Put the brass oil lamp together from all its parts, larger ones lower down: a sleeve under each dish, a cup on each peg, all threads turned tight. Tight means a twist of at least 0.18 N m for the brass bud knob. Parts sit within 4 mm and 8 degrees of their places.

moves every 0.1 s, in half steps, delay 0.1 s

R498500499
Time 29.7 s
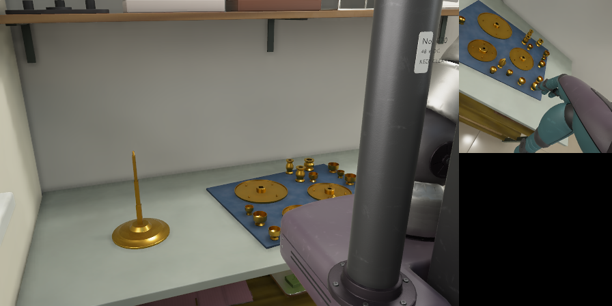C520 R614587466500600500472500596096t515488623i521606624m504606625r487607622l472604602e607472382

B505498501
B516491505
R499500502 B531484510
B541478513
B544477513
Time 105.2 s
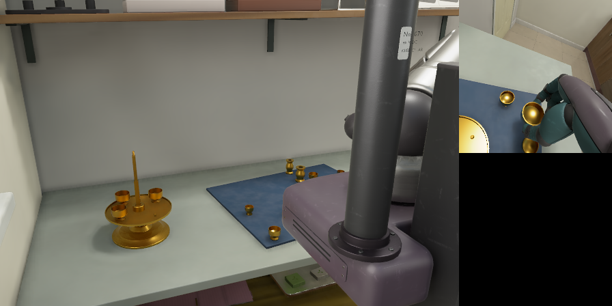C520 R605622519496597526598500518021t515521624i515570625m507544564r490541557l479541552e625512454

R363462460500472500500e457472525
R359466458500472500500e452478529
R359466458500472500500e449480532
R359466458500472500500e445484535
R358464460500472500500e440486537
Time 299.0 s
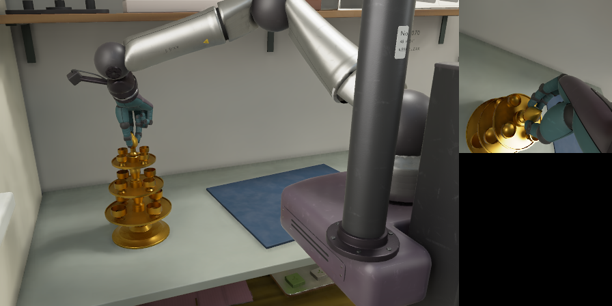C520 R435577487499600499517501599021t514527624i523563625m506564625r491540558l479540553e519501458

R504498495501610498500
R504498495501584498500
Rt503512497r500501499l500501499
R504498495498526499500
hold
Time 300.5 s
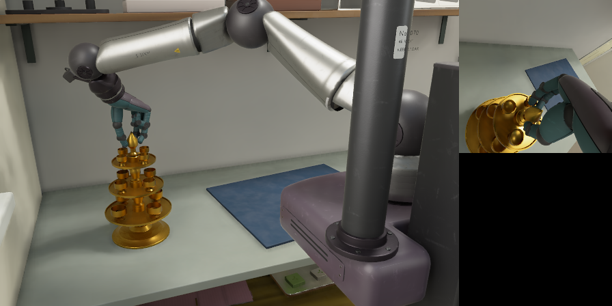C520 R435578487500600500553500585028t515525624i524567626m506568626r490542556l478542550e509507454

R506496496500364500500r500498506l501497503
R504498495500364500500r500499505l500499504
R504498495502364501500r500499503l500499503
R504498495501364503500r500500502l500499506e614510563
R503496497501366503500m501500500r500500502
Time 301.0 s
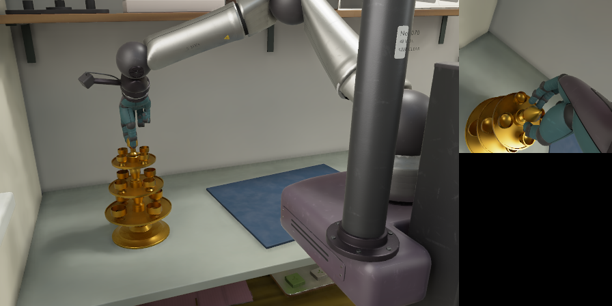C520 R435578486501600500459501591031t515524624i524570626m506570626r490541561l478540555e531497463

R504496500499374502500t500504501i500494500m501495500r500500505
R503494503500392504500
R503494503500416504500t500505500i500494500m500494500
R501494503500448504500t500506499i500498499m500500499
R502496501499478502500t500503499i500497499m500498499
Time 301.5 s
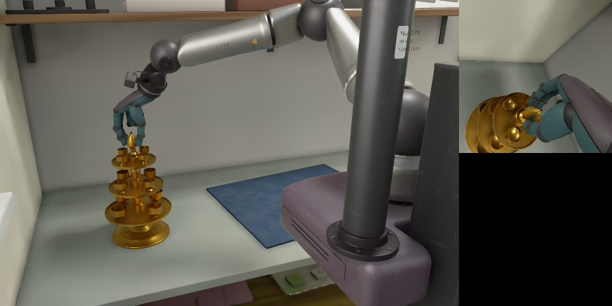C520 R435578486501600500410501543024t515527625i524566626m507566626r490540566l478539559e548506475

R503496499499510502500t500507498i499496499m500497499r500500499l501500499
R503498499500540500500t500511497i499494499m499494498r500500497l501501497
R503498499500572500500t500513496
R503498499500598500500t501513497r500500497
R503498499500618500500i499494498m500495498r500500497l501500498
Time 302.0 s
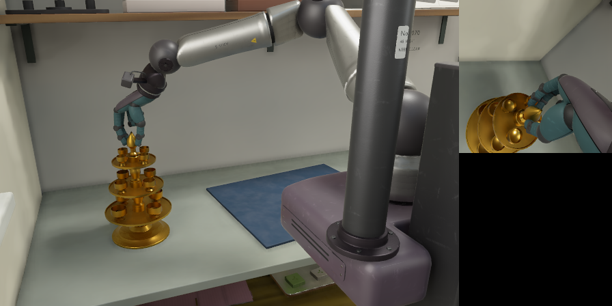C520 R435578486501600500416501554021t515529624i524564626m506564625r490540563l479540557e547504474

R502496501502630501500l500500498
R502496501502636501500r500500497l500500498
R502496501504638502500r500500497l500500498
R504496500503638499500
R504496500503638499500i499495499r500501497l500501498
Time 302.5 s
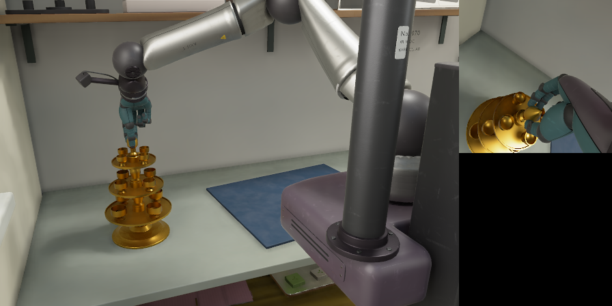C520 R435578486500600499484501599021t514528625i524563625m506564625r490540559l479540554e529496462

R503496499501638498500
R503496497501632498500
R503498497501616498500t503513497r499501499l500501499
R504498495501590498500t503509498i499497499m500496499
R506498496501544498500t501502500i500499500m500499500r500501500
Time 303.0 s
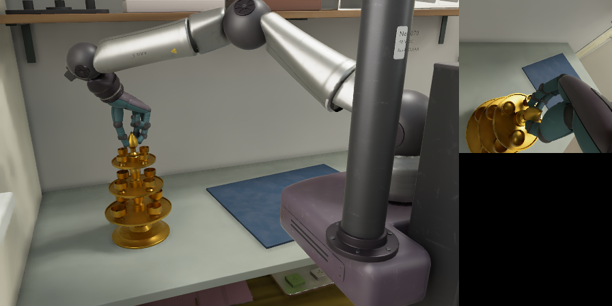C520 R435578487500600500564500577021t513528625i524563625m506565625r490542557l478541552e508508453

R505498498500496500500t500498500i500501500m500501500r501499500l500499501
R505498498500442500500t500496500i500503500m500503500
R505498498498404499500t500495500i500505500m500505500
R503498497498380499500i500504500m500504500
R503498497500368500500t501498500i500503500m500501500r500499502l501500502
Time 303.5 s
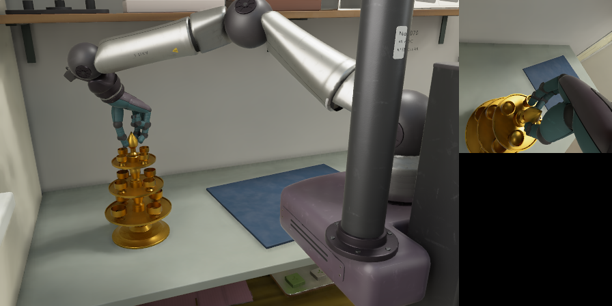C520 R435577487500600500550500587029t513524625i524567626m506569625r491541557l478540552e508507453

R504498495500364500500t501500500m500500499r499501505l500500502e615446548
R504498495500364500500i500501500m500500499r499500506l501499505
R504498495500364500500t501501500m500501500r499500504
R504498495499364502500l501499504
R504496495499364502500r500500502l500500502
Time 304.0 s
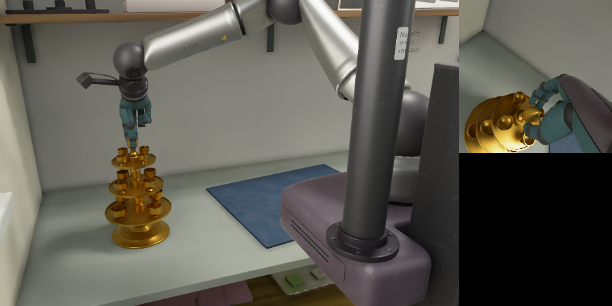C520 R435578487501600500464501593031t514523625i524569626m506570625r490540563l479539557e529497462

R503496497499370502500t500506500i500494500m500496501r500500503l500500502
R502494501500386504500m500495500
R501494503500406504500t500506500i500494500m500495500
R501494503500438504500t500506500i500499500m500499500
R502496501500468504500t500504499i500497499m500498499
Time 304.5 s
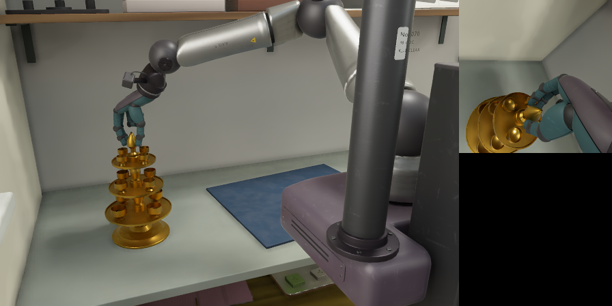C520 R435578486501600500411501546023t515528625i524565626m506567626r490540566l479539560e547504474

R504496502499502502500t500509497i499495498m500497498r500500498l500500498
R502498501499530502500t500513496i499493498m500494498r500500497l501500497
R503498499500564500500t499511497i499495499m500496499
R503498499500592500500r500500497l501501497
R503498499500614500500r500500497
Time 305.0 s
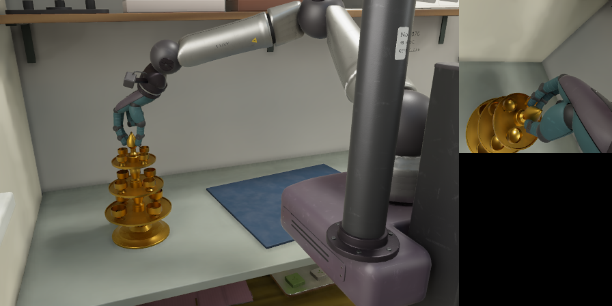C520 R435578486500600500414500550021t514528625i524564625m506565625r490540563l479539557e548504474

R504498502500626500500t502511497l500500498
R504496502502634501500r500500497l500500498
R504496502502636501500t502512496i499495498m500495498l500500498
R504496502503638499500r500501497l500501498
R503496499503638499500l500501498
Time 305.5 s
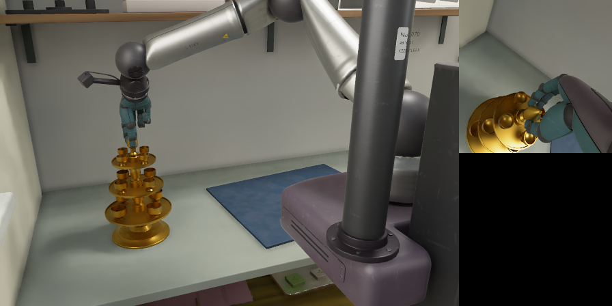C520 R435578486500600499479501598021t514528624i524563625m506565625r490540559l479540553e530495462

R503496499503636499500
R503496497503636499500
R503496497503620499500t503513497i499497499r500501499l500501499
R505496498501602498500
R506496496500570500500
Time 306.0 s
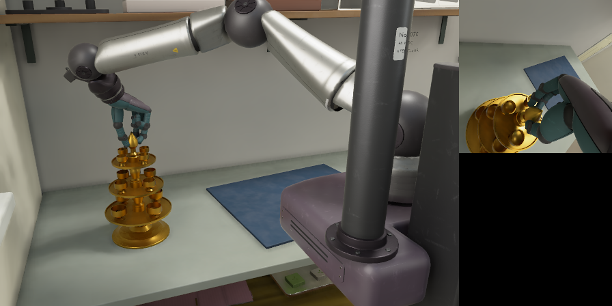C520 R435578487500600500561500579021t513528624i524563625m506565625r490541557l478541551e508507453

Ri499496499r499501499
R505496498
hold
hold
hold
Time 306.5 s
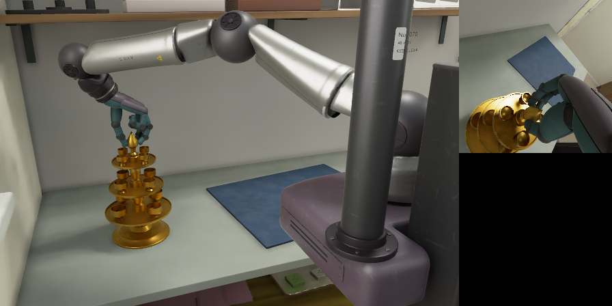C520 R435578486500600500578500562021t515529624i524564625m506565625r490542556l478542551e502514450

R503496499500484500500t501510498m500496499
R503496499500464500500t500504499i500498500m500498500
R503496499500432500500t500499500i500501500m500501500
R503496499500402500500t500497500i500503500m500503500
R503496499500380500500t500496500i500504500m500504500
R506498496500368500500
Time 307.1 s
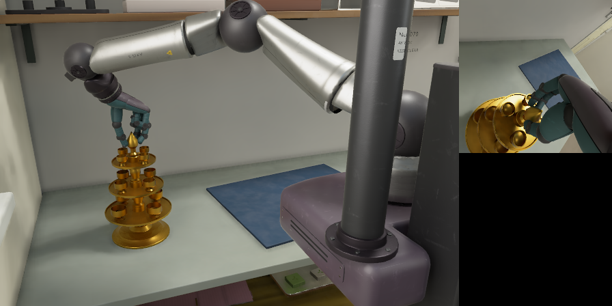C520 R435578487500600500564500577024t516527625i524565625m506566625r490542556l478542551e508508453

R506498496500364500500i500502500m500501500e616440548
R505498493500362500500
R502498494499362502500
R502498494499362502500
R504498495499366502500r500499502l500499501
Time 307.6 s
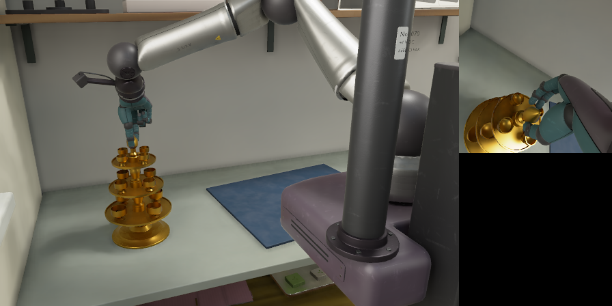C520 R435578487501600500484500599030t515524624i524569625m506569625r490542556l478542551e529496461

R504496495499370502500t500504500i500497500m500496500r501498509l501497509
R503496497501386503500t500506500i500495500m500495500r501498510
R502494501500404504500m500495500
R501494503500434504500t499505500i500499500m500500499r500500503l500500502
Rt499503499i500499499m500498499
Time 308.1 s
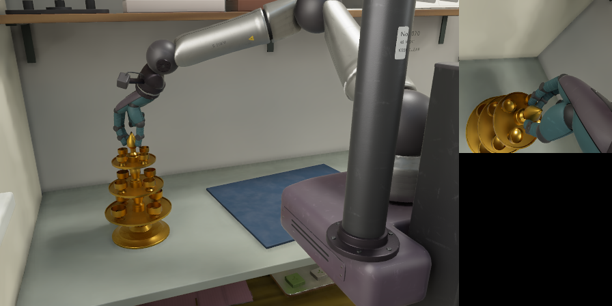C520 R435578486502600500412501548023t516528625i524566626m506566626r491540565l479539560e546503473

R503496499499494502500t500507498i499497499m500497499r500500498l500500498
R503498499499522502500t500512497i499495499m500495499r500500497l501500497
R501498498500556500500t500512497e458428447
R503498499500588500500t499509498i500497499r500500497l501501497
R503498499500614500500t501508498r500500497
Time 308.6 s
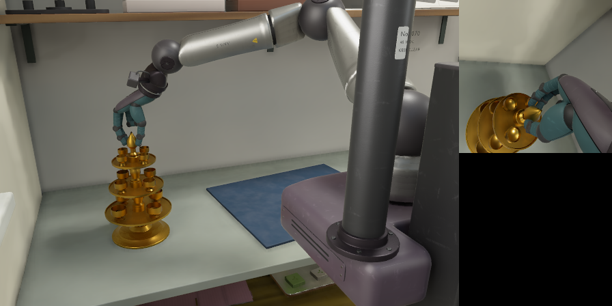C520 R435578486500600500410501543021t515528624i523564625m506565625r491540563l479539557e548504474

R502498501502628501500t502509498l500500498
R502496501502634501500t503510497i499496499m500495498r500500497l500500498
R502496501504638502500t503511497m500494498l500500498
R502496501504638500500t502512497r499500497l500501498
R503496499503638499500r499501498l500501498
